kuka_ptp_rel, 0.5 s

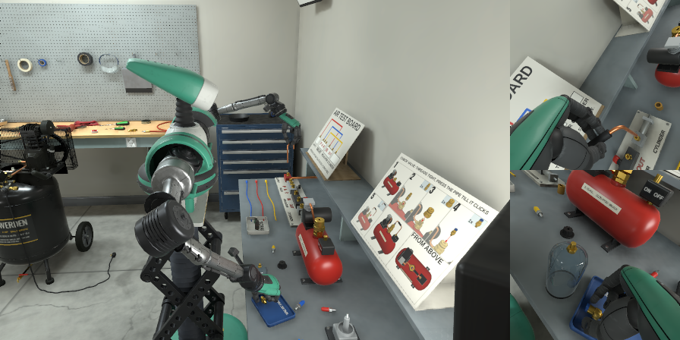R joints 60 90 -115 122 -154 6 -127, 264 -264 19, -11 23 -97, 91 42 0, 12, tips 15 28 125, 16 66 126, 6 43 74, -10 40 66, -21 39 60. L joints 78 88 -60 110 100 -68 -7, 443 351 372, 1 0 -100, -87 50 -1, 8, tips 16 -35 123, 24 -58 125, 6 -58 125, -10 -43 56, -22 -42 51. Torso joints 368. Base. Camera 184 -1119 818, 6 93 -37, 100 -6 0

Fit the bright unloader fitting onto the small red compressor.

R: PTP_REL {A1 -0.16, A2 -0.25, A3 0.23, A4 -0.45, A5 4.24, A6 -0.37, A7 -4.41}
R: GRIP(3.6)
R: SET_thumb({thumb_x -0.4, thumb_y 5.9, thumb_z -0.1})
R: SET_index({index_x 0.1, index_y -6.9, index_z 0.0})
L: PTP_REL {A1 0.01, A2 -0.09, A3 0.00, A4 -0.07, A5 -0.05, A6 -0.04, A7 0.02}
L: GRIP(0.0)
